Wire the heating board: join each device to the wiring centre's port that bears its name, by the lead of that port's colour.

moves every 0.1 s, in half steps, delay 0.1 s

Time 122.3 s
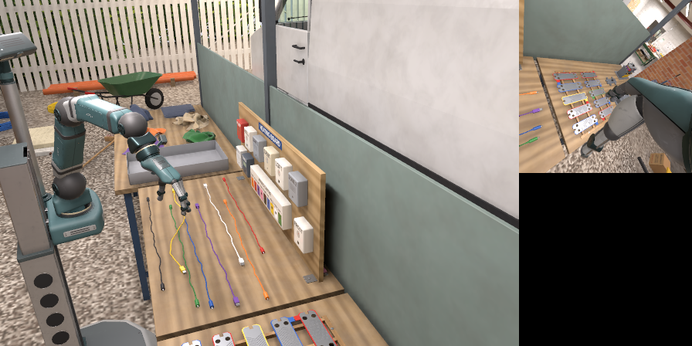C524 R434638510500600500574500433096t515488623i521606624m504606625e344590585

hold
R500494500
R500484500e500484500
R500468500e500466500
R500454500e500456500
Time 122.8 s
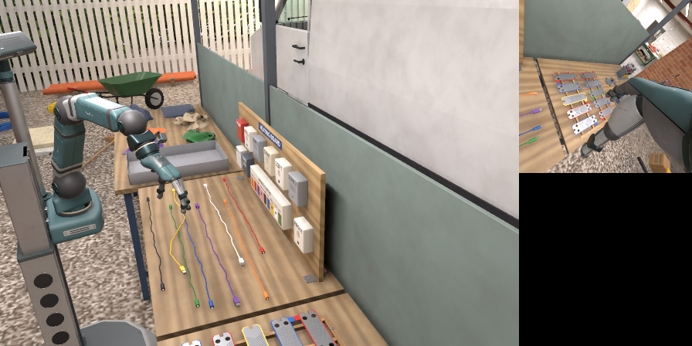C524 R434635510500600500574500433096t515488623i521606624m504606625e344589585

R500448500e500456500
R500450500e500456500
R500456500e500456500
R500456500e500456500
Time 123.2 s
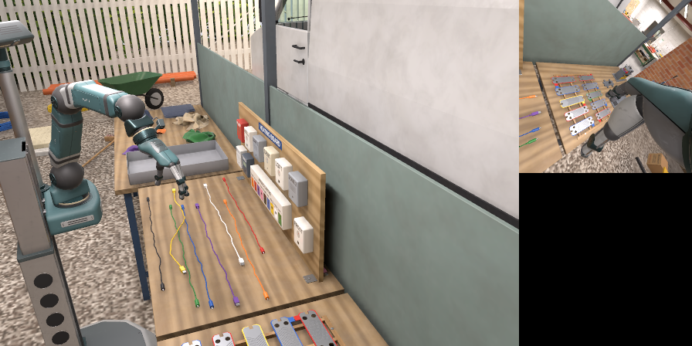C524 R434624510500600500574500433096t515488623i521606624m504606625e344579585

R500456500e500456500
R500456500e500456500
R500464500e500456500
R500478500e500464500
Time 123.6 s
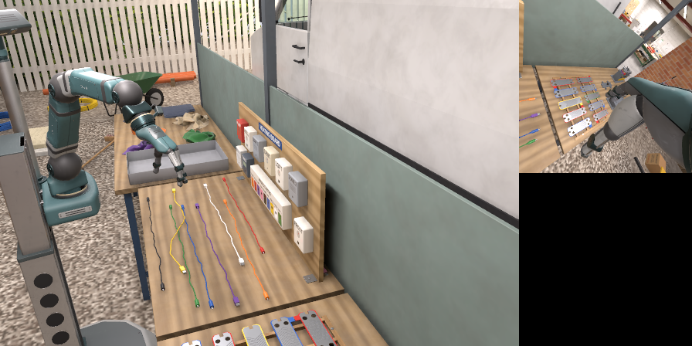C524 R434614510500600500574500433096t515488623i521606624m504606625e344568585

hold
hold
hold
hold
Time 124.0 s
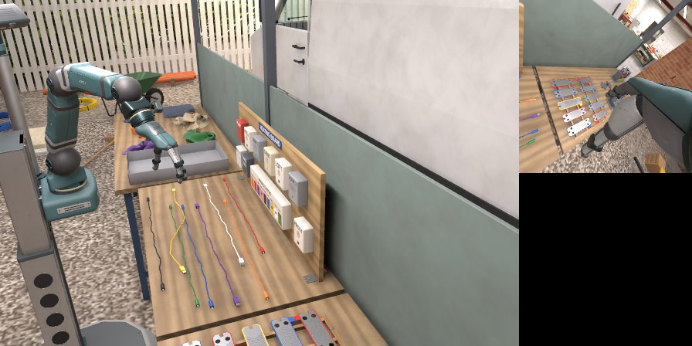C524 R434614510500600500574500433096t515488623i521606624m504606625e344565585

hold
Rm500499500
Ri498500500m500488501
Ri496500500m500457488
Ri495500500m501441464
Ri496500500m502454454
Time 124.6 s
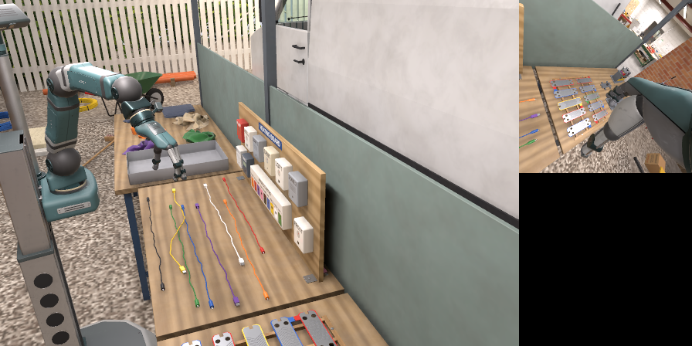C524 R434613510500600500574500433089t515488623i519605624m504579622e344565585

Rm502477463
Rm501495483
Rm501498493
Rm500500495
